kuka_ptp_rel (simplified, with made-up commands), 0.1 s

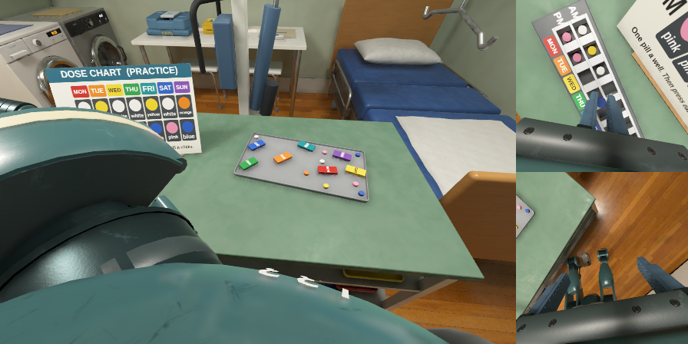R joints 134 45 -104 108 -55 98 -118, 375 -180 345, 0 0 -100, 0 -100 0, 110. L joints 82 140 -105 96 -97 58 49, 11 712 61, 1 26 -97, 100 -1 1, 15. Torso joints 367. Base. Head 45 47. Camera 86 56 495, 48 48 -73, 71 -71 0

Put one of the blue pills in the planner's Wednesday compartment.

R: PTP_REL {A1 0.10, A2 -0.08, A3 0.06, A4 -0.26, A5 0.13, A6 0.19, A7 -0.11}
L: PTP_REL {A1 0.87, A2 -0.39, A3 -0.70, A4 -2.79, A5 0.87, A6 -0.36, A7 -2.60}
L: GRIP(10.1)
SET_torso({t1 -1.7})
